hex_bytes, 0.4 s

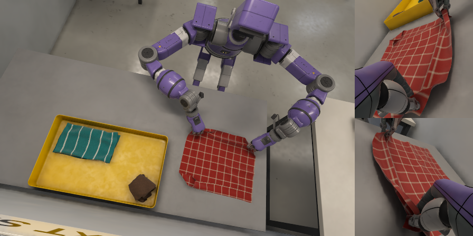R 222 1046 349, -1 100 1, 54 2 -84, 0, tips 16 55 122, 16 69 125, 6 46 66, -10 42 56. L 525 1046 268, 1 100 0, 87 -1 49, 0, tips 16 -52 123, 15 -64 124, 7 -45 63, -10 -43 56. Base. Camera 1882, 11 93 36, 99 -12 0

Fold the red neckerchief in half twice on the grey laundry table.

6FC9633576EB801844FFF80080C8058008008007FF7FA7F380080D7F67756DF34E9267FA707FE9800800800800800800800800800800800800800800800
